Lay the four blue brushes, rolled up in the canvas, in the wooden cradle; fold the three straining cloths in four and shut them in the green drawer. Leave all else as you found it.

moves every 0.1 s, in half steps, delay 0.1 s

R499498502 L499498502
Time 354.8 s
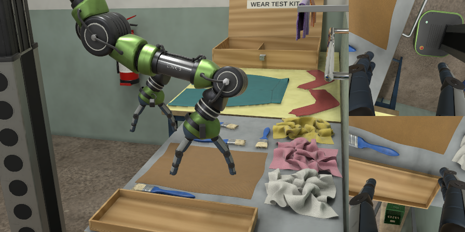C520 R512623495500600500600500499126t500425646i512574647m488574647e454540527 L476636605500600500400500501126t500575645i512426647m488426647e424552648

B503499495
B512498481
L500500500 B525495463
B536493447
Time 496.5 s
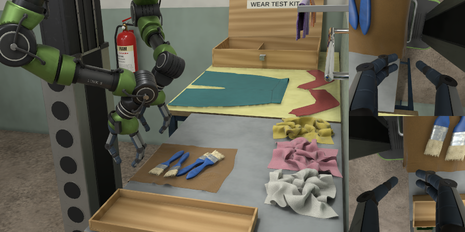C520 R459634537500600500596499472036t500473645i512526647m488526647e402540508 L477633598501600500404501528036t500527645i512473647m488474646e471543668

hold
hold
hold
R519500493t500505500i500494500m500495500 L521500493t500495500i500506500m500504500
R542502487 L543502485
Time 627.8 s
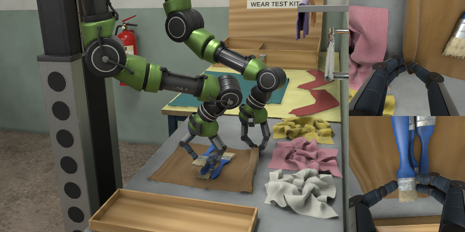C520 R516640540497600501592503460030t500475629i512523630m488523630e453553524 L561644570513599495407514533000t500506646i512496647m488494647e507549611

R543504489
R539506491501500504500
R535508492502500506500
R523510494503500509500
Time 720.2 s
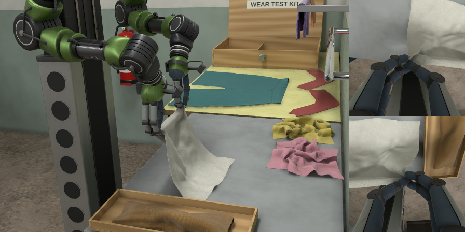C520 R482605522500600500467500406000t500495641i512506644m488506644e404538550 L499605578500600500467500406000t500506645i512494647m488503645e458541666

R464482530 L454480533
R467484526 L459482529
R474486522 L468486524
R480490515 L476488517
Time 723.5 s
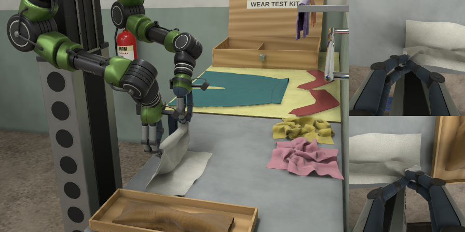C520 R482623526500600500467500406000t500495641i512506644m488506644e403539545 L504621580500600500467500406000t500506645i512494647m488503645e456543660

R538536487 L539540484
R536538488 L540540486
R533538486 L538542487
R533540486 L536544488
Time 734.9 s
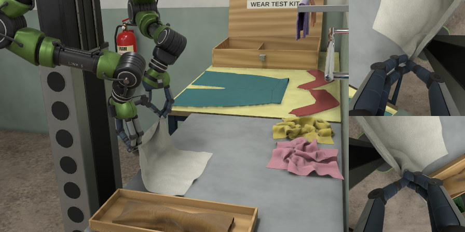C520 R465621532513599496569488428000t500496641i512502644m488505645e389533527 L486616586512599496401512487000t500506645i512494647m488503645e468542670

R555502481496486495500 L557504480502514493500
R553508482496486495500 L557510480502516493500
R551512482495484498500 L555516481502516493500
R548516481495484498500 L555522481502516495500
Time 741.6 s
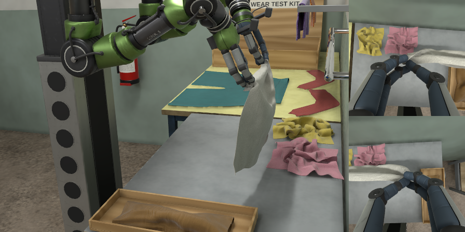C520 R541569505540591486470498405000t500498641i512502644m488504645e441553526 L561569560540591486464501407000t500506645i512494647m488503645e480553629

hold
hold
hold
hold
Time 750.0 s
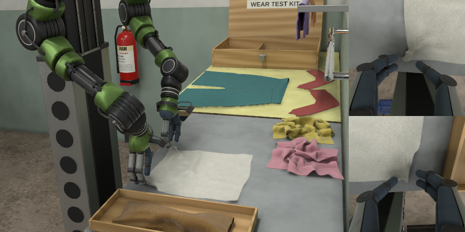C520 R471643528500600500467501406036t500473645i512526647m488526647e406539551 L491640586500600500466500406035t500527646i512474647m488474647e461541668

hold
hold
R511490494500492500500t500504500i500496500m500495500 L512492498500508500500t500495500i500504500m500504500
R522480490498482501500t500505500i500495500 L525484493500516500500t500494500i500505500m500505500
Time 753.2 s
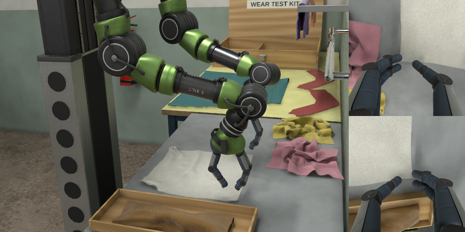C520 R532638503508600497594492467021t500480646i512518646m488518646e465551519 L551638566506600498404507528021t500520646i512482647m488482647e502550613

hold
L498500501
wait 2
R496498501
hold
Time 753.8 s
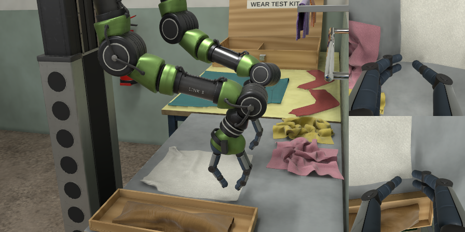C520 R532638503508600497594492467021t500480646i512518646m488518646e465551519 L551638566506600498404507528021t500520646i512482647m488482647e502550612

hold
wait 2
R498504501 L498504501
R498512501501500502500 L499512503501500502500
R498522501502500506500 L499522503501500504500
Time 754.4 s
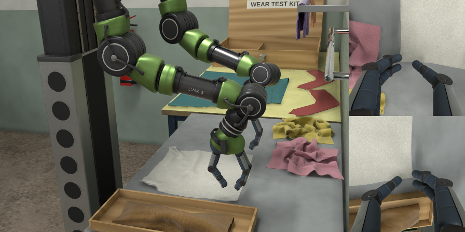C520 R531638503508600497594492467021t500480646i512518646m488518646e465551519 L551638566506600498404507528021t500520646i512482647m488482647e502550612

R498528501503498508500 L499528503502500506500
R497530499 L497530503
R497528499501500504500 L499526503
R496522499 L497522503
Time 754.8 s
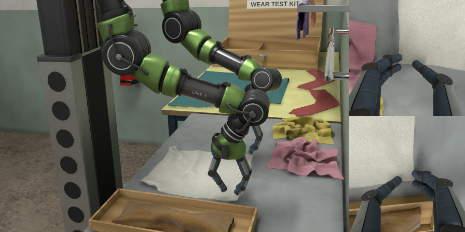C520 R531642503505600498594495468021t500480646i512518646m488518646e469551518 L551642566504600499404504528021t500520646i512482647m488482647e505549610

R498516501 L496516501
R498508501500500500500
L498504501
hold
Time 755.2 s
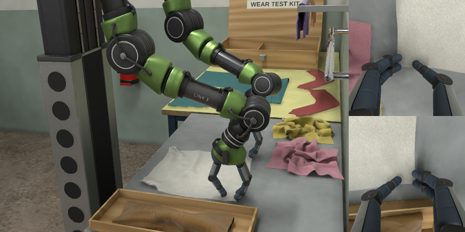C520 R531646503504600498594496467021t500480646i512518646m488518646e471550517 L551646566503600499404504528021t500520646i512482647m488482647e506549609

R498500501
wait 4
L497498503
hold
hold
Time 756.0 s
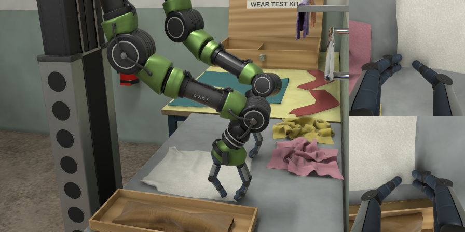C520 R531646503504600498594496467021t500481646i512518646m488518646e471550517 L551646566504600499404504528021t500520646i512482647m488482647e506548609

hold
L498500501
R499502503 L498502501
R499504503 L498506501
R499506503 L498506501
L498508501
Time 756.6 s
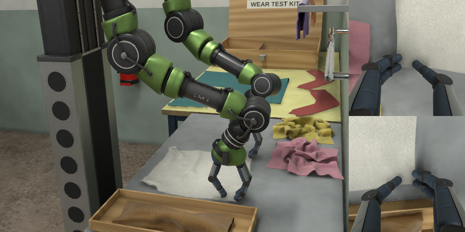C520 R531646503503600498594496467020t500481645i512518646m488518646e471550517 L551646566503600499404504528020t500520646i512482647m488482647e506548609

R500504500t500499500 L500506500
Rt500498500
L500504500
hold
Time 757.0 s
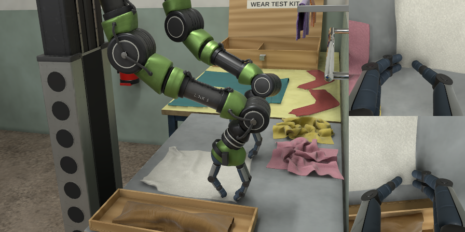C520 R531646503503600498594496467020t500482645i512518646m488518646e472550517 L551646566503600499404503528020t500519645i512482647m488482647e507548609

hold
Rt500502500i500498500m500497500
Rt500505499i500496499m500495499
Lt500501501
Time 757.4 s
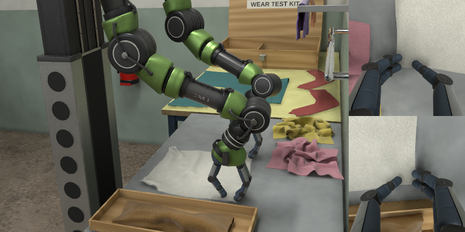C520 R531646503503600499594497467018t500482644i512518646m488517646e472550517 L551646566503600499404503528020t500519645i512482647m488482647e507548609

Ri500497499
Ri500499500m500499500 Li500501500m500501500
Rt500506499i500495499m500495499 Lt500496500i500505500m500505500
R498502501t500513495i500489496m500490496 L497504503t500495500
Rt500517492i500486494m500486494 Li500505500m500505500
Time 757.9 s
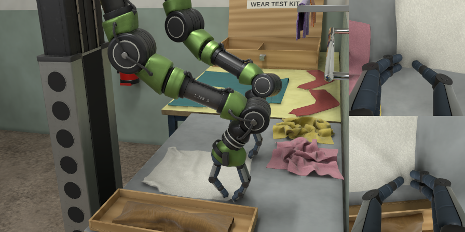C520 R531646503503600498594496467010t500487643i512514645m488513645e472550517 L551646566503600499404503528018t500518645i512483647m488483647e507548609

Rt500514493i500488495m500488495 L497504503t500496501i500505500m500505500
R498502501t500509496i500492498m500491497 Lt500496501i500505500m500505500
Lt500496501i500505500m500506500
Ri500493498m500492497 Lt500495500i500505500m500506500
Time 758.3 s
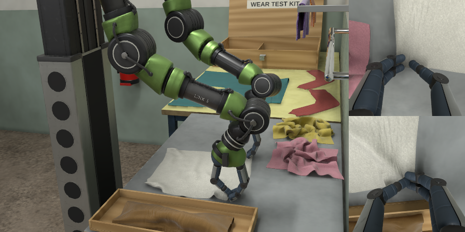C520 R531647503504600498594496467000t500498639i512504642m488505642e471550517 L551646566503600499404503528006t500512645i512489647m488489647e506548609

R499502503t500509496i500492497m500491497 Lt500495500i500506500m500506500
Lt500495500i500506500m500506500
R498502501i500492497 Lt500499500i500506500m500507499
R498504501t500510495m500490496 Lt500494497i500505498m500507497
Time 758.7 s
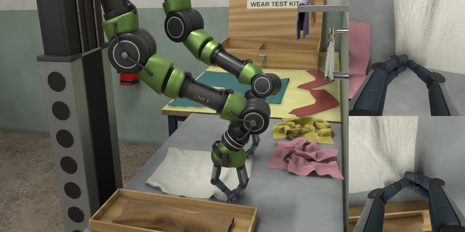C520 R531647503504600498594496467000t500498640i512503643m488504643e472550517 L551646566503600499404504528000t500508646i512495647m488493648e506548609

Ri500491496 Lt500485493i500510495m500514494
Lt500478488i500515491m500519490
R498502501 Lt500478487i500515491m500521489
R496502501 Lt500479488
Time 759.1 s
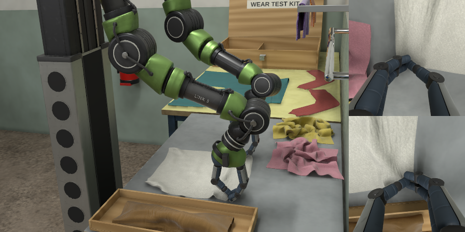C520 R531647503504600498594496467000t500498640i512503643m488503643e472550517 L551646566504600499404504528000t500505645i512500646m488494648e506548609

L495504504
R494504502 Lt500483490m500516491
L496502501m500515492
L496502501
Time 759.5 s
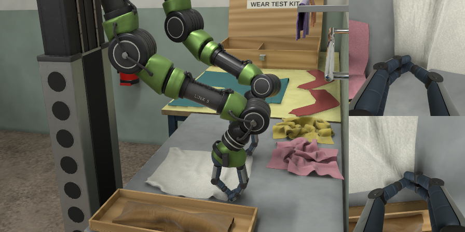C520 R531647503504600498594496467000t500498640i512503643m488503643e472550517 L550647566504600499404504528000t500502643i512500645m488499646e506549609

R494502502 L494504502
R492502503
R492504503
L494504502
hold
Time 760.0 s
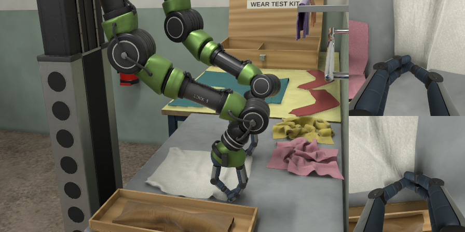C520 R531647503504600498594496467000t500498640i512503643m488503643e471550517 L550647566504600499404504528000t500502643i512500645m488499646e506549609

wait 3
R494498502 L494498502
R494490502502500499500 L494492502
R494480502 L494482502498500501500
R494470502501500497500 L496472501497500499500
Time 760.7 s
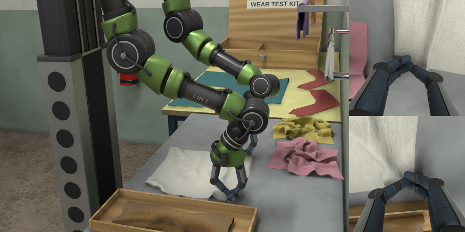C520 R530647503504600498594496467000t500498640i512503643m488503643e470550517 L550647567504600499404504528000t500502643i512500645m488499646e505549610

R492464503499500496500t500510495 L493466505497500497500
R489462504498500494500 L491464505498500494500
R487462505497500492500 L489464504498500494500
R487464505497500491500t500511495i500491496 L487464505497500492500t500489495i500509496m500509495
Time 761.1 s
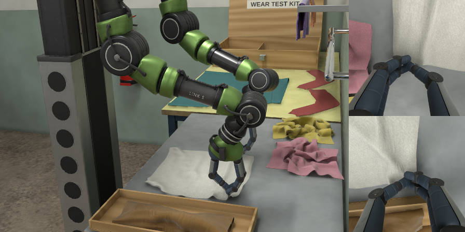C520 R529642503505600498594494467000t500498640i512503643m488503644e466551518 L549642567505600498404505528000t500502643i512500645m488499646e502550613

R485468505497500491500t500493505i500504503m500503503 L489468504497500492500
R489476504t500495505i500502503m500501503 L491478503i500509496
Rt500497504i500500502 Lt500492496i500506497m500507496
Rt500502499i500498499m500497499 Lt500497498i500502498m500503498
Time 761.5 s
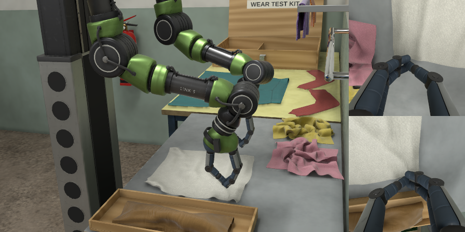C520 R527637504510599497594489468000t500495644i512506646m488505646e459552520 L548637567509600497404509528000t500502644i512499646m488498646e497552616

Rt500512494i500490496m500489495 Lt500500499i500500499m500501499
Rt500518490i500485493m500485492 Lt500502501i500499500m500499500
Rt500511495i500491496m500491496 Lt500501500m500500499
Rt500506497i500495498m500494497 Lt500501500i500499500
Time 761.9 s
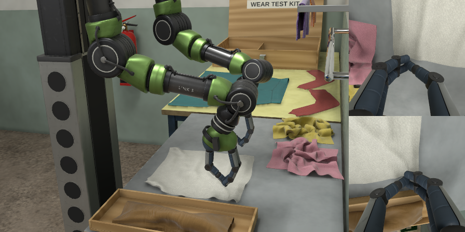C520 R527636504510599497594489468000t500497643i512503645m488502645e458552520 L547636567509600496404510528000t500504644i512497646m488496646e496552617

R498500501t500495500i500505500m500504500 L498500501t500510502i500491502m500492501
R498504501501500502500t500484501i500517501m500517501 L500502500501500502500t500522502i500478502m500482501
R500506500t500472502i500523501m500522501 L502506499t500525502i500474501m500478501
R503508501501500504500i500521501m500520501 L504508499501500504500t500519500m500480500
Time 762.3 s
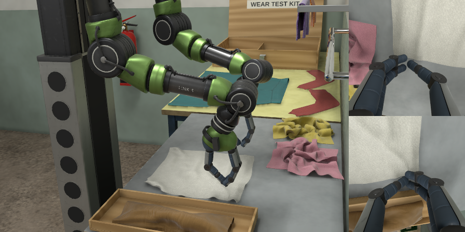C520 R527636504510599497594489468000t500492643i512508645m488507646e458552520 L547637567509600497404509528007t500513645i512488647m488489647e496552616

R503508501501500504500i500515501m500515501 L504510499i500489499
R503510501501500504500t500495500i500508500m500509500 L503510497501502504500
R502510499501500504500 L503508497
R502510499501500504500 L503508497501502504500t500499500i500501500
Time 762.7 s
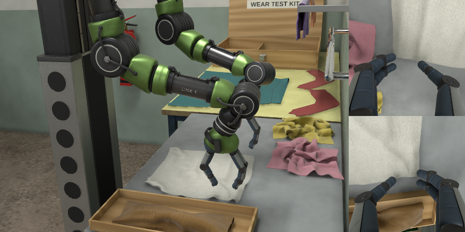C520 R528638504508600498594491467043t500469645i512529647m488528647e461552520 L548638567507600497404507528045t500532645i512469647m488470647e498551615

R502508499501500504500 L504508499t500499500i500501500
R502508499501500504500 L504510499501500504500
R503510501501500504500 L504510499
R503510501501500504500 L504508499501500504500
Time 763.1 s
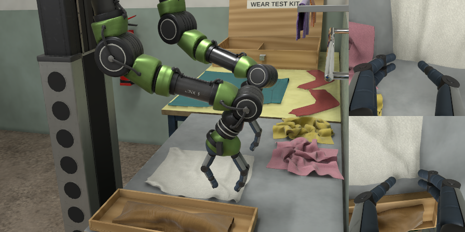C520 R528639504506600498594494467045t500468645i512531646m488530647e463552519 L549640566505600498404505529045t500531645i512470647m488469647e501550613

R503510501501500504500 L504508499
R502508499501500504500 L504508499501502504500
R500508500501500504500 L503508497
R500506500499500504500 L501506497
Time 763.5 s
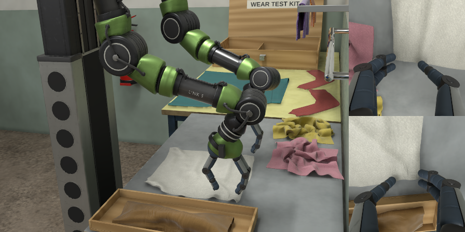C520 R529641504504600499594496467045t500468645i512531646m488530647e466551518 L550641566503600499404503529045t500531645i512470647m488469647e503550611

R500506500 L501504497501500502500
R501504502501500502500 L500504500
hold
hold
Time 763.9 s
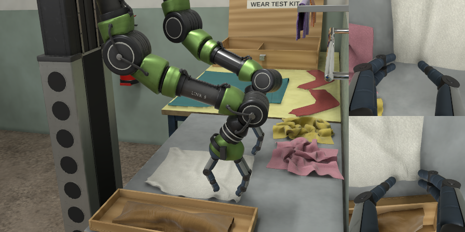C520 R529642504502600499595498467045t500468645i512531646m488530647e468551518 L550642565502600499405502530045t500531645i512470647m488469647e505549610

hold
R498504501 L498506501
R498510501 L497512503
R497516499 L497518503
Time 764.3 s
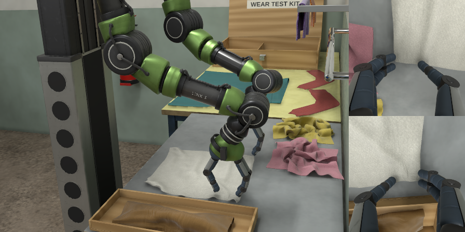C520 R529643504502600500595498467045t500468645i512531646m488530647e468551518 L550643565502600499404502529045t500531645i512470647m488469647e505549609

R497518499 L499518503
hold
R498506501 L498506501
hold
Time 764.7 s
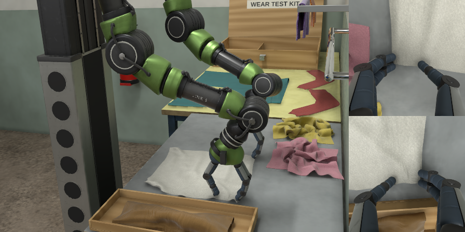C520 R529646504502600500595498467045t500468645i512531646m488530647e470550517 L550646566502600499404502529045t500531645i512470647m488469647e507548609

hold
hold
R499500503 L498500501
R498504501 L498504501
R500506500 L498508501
